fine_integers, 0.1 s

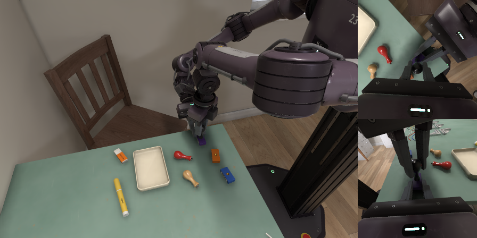R 426 -83 18, -12 88 -45, 99 13 -1, 24. L 425 -63 62, 0 0 -100, -69 -72 0, 26. Camera 570 446 642, -9 -70 -71, -99 14 -1
42632,-8297,1807,-14311,-16225,-8685,2393,42501,-6312,6163,29129,-11761,75,2626

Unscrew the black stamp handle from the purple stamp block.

42836,-8388,1809,-14399,-16174,-8716,68,42318,-6290,6190,31046,-4910,55,1724
